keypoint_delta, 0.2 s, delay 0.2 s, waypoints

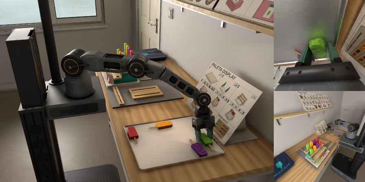R 317 753 987, 8 94 -33, 97 1 26, 48. Base. Camera 775, -1 45 89, 100 1 0

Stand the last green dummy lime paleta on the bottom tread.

R500500500539499510462499490 B500500501
